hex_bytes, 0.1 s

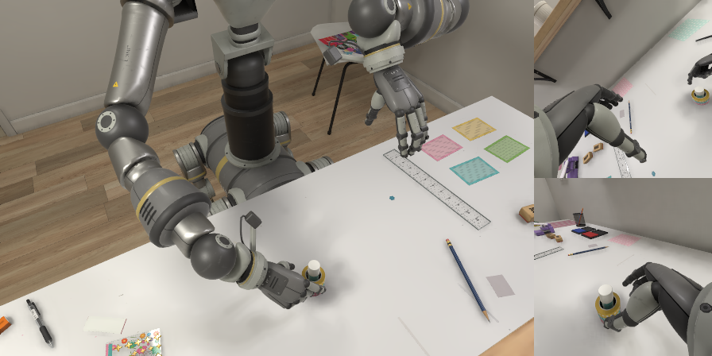R 36 643 367, 42 77 49, 75 0 -66, 41, tips 13 2 105, 12 76 106, 5 37 62, -8 34 55, -18 34 49. L 186 428 517, 0 100 0, -47 0 88, 81, tips 13 10 103, 18 -89 104, 3 -90 105, -11 -90 102, -24 -88 86. Camera 711, -4 71 70, 100 6 0

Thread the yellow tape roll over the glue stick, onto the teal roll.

8037757188008008007BB8008008008008008008008008008008008008008008007FF800800800800800000800800800800800800800800800800800800800800800
